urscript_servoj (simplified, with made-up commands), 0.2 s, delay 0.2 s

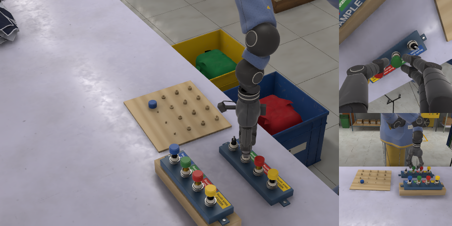R joints -26 134 13 120 -53 24 -49, 621 -470 996, 0 1 -100, -98 -22 0, 31, tips 0 -28 176, 15 26 178, -15 26 178. Torso joints 625. Base. Camera 1848 -162 2124, -71 -32 -62, -38 92 -4
servoj([-0.4515, 2.3302, 0.2309, 2.0914, -0.9261, 0.4169, -0.8631])
rq_move(202)
set_thumb([0.000, -0.028, 0.176])
set_index([0.015, 0.026, 0.178])
set_middle([-0.015, 0.026, 0.178])
set_torso([0.625])
set_base([0.000, 0.000, 0.0000])

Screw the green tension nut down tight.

servoj([-0.4320, 2.3913, 0.1631, 2.0993, -0.8416, 0.4347, -1.6435])
rq_move(203)
set_index([0.015, 0.027, 0.178])
set_base([0.000, 0.000, 0.0001])
